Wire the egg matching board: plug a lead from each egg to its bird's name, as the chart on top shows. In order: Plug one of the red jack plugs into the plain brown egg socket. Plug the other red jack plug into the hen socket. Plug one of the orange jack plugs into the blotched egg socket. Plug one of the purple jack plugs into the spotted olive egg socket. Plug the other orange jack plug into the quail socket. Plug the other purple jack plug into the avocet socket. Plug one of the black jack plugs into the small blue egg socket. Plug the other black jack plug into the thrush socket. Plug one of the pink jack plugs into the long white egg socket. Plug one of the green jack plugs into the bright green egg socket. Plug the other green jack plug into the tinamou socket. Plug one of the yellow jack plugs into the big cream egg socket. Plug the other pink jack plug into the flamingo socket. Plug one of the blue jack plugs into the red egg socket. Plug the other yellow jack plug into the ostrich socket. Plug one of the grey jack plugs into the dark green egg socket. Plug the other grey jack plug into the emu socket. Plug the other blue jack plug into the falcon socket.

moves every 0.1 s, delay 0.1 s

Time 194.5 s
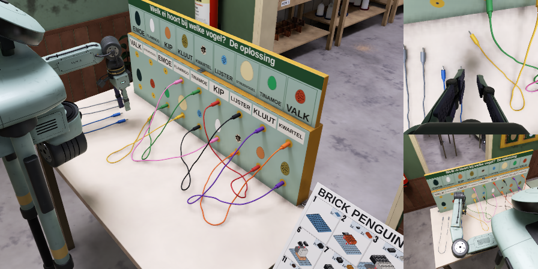C536 R425710593509599505552500415026e339665551

R482525504500501500500
R491518502
R497510501
hold
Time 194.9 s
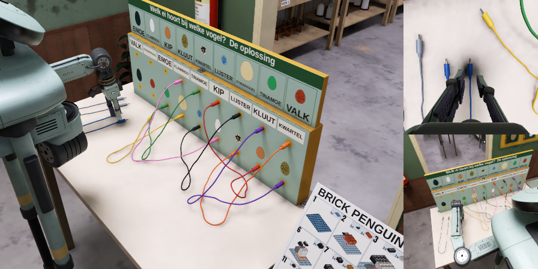C536 R416721595510599505550499414026e334673546

hold
hold
R500505500
R500511499501500500500
R500513499
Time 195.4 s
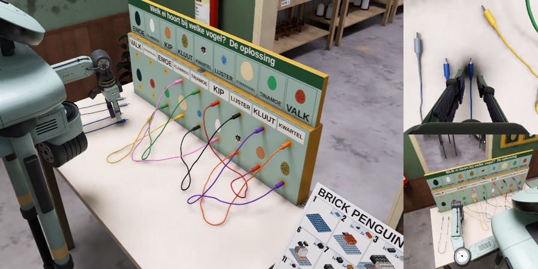C536 R416722595510599505550500414026e334674546

R500511500
R500508501
R500505500500500500474
hold
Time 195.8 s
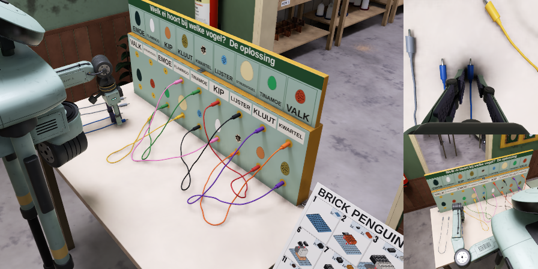C536 R416727595510599506550500414026e333676546

R500501500
hold
hold
hold
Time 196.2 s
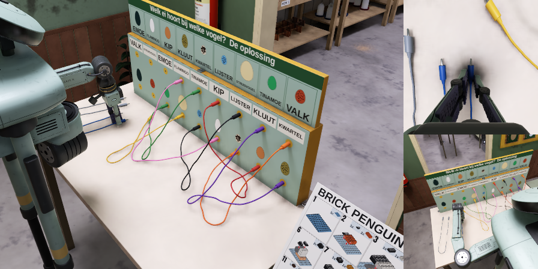C536 R416727595510599506550500414012e333677546

R501495501
R503488503e503490503
R509482509500498500500
R516479515500496500500
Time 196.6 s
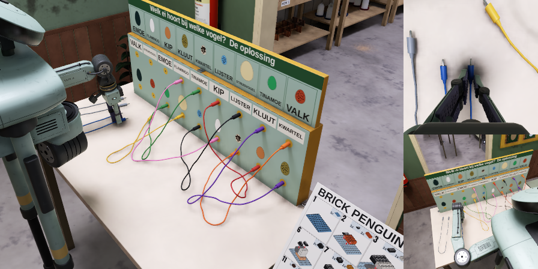C536 R417725596510599506550500414012e334675546

R523482521500495500500
R528485526500494500500
R531487529500493500500e532487525
R531490529501493500500
